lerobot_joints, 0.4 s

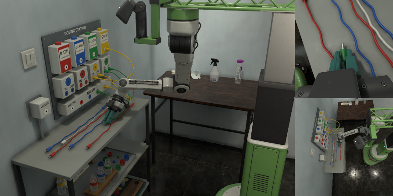R joints 83 39 -100 102 71 -67 -56, 776 -22 27, 20 64 -75, 95 -30 0, 14. Torso joints 532. Base. Camera -59 1290 842, 37 -84 -40, -92 -39 -2
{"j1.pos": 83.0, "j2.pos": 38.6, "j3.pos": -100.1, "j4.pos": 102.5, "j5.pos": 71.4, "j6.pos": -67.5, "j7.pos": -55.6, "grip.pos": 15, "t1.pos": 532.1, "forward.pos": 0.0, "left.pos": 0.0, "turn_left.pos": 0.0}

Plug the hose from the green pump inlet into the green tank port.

{"j1.pos": 89.9, "j2.pos": 41.3, "j3.pos": -98.8, "j4.pos": 115.9, "j5.pos": 68.7, "j6.pos": -71.3, "j7.pos": -40.9, "grip.pos": 0, "t1.pos": 532.7, "forward.pos": -0.1, "left.pos": 0.0, "turn_left.pos": 0.0}
